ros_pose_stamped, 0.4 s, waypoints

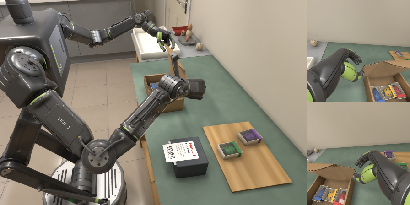R 593 -122 1024, 9 74 -67, 99 -12 0, 26, tips 15 26 124, 24 67 126, 6 67 126, -10 40 66, -21 39 60. L 585 244 1024, 12 -73 -67, -99 -15 0, 26, tips 15 -26 124, 24 -68 125, 6 -68 126, -10 -40 66, -21 -39 60. Base. Camera 323 -775 1516, 14 76 -64, 98 -18 0
right_pose: {position: {x: 0.5926, y: -0.1218, z: 1.0243}, orientation: {x: -0.683, y: -0.606, z: -0.305, w: 0.272}}
right_gripper: {position: 0.0261}
right_thumb: {thumb_x: 0.0150, thumb_y: 0.0261, thumb_z: 0.1244}
right_index: {index_x: 0.0239, index_y: 0.0672, index_z: 0.1257}
right_middle: {middle_x: 0.0061, middle_y: 0.0673, middle_z: 0.1256}
right_ring: {ring_x: -0.0098, ring_y: 0.0401, ring_z: 0.0663}
right_little: {little_x: -0.0210, little_y: 0.0394, little_z: 0.0597}
left_pose: {position: {x: 0.5851, y: 0.2440, z: 1.0241}, orientation: {x: 0.694, y: -0.596, z: 0.308, w: 0.261}}
left_gripper: {position: 0.0265}
left_thumb: {thumb_x: 0.0148, thumb_y: -0.0263, thumb_z: 0.1239}
left_index: {index_x: 0.0239, index_y: -0.0678, index_z: 0.1251}
left_middle: {middle_x: 0.0064, middle_y: -0.0677, middle_z: 0.1256}
left_ring: {ring_x: -0.0099, ring_y: -0.0401, ring_z: 0.0661}
left_little: {little_x: -0.0212, little_y: -0.0390, little_z: 0.0595}
base: {forward: 0.0000, left: 0.0000, turn_left: 0.000}

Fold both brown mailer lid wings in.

right_pose: {position: {x: 0.5912, y: -0.1077, z: 1.0083}, orientation: {x: -0.678, y: -0.609, z: -0.314, w: 0.266}}
right_gripper: {position: 0.0233}
right_thumb: {thumb_x: 0.0150, thumb_y: 0.0286, thumb_z: 0.1244}
right_index: {index_x: 0.0239, index_y: 0.0642, index_z: 0.1257}
right_middle: {middle_x: 0.0060, middle_y: 0.0643, middle_z: 0.1256}
right_ring: {ring_x: -0.0098, ring_y: 0.0404, ring_z: 0.0663}
right_little: {little_x: -0.0210, little_y: 0.0394, little_z: 0.0604}
left_pose: {position: {x: 0.5853, y: 0.2278, z: 1.0096}, orientation: {x: 0.690, y: -0.599, z: 0.317, w: 0.254}}
left_gripper: {position: 0.0240}
left_thumb: {thumb_x: 0.0148, thumb_y: -0.0283, thumb_z: 0.1239}
left_index: {index_x: 0.0239, index_y: -0.0657, index_z: 0.1251}
left_middle: {middle_x: 0.0064, middle_y: -0.0647, middle_z: 0.1251}
left_ring: {ring_x: -0.0099, ring_y: -0.0404, ring_z: 0.0658}
left_little: {little_x: -0.0209, little_y: -0.0389, little_z: 0.0596}
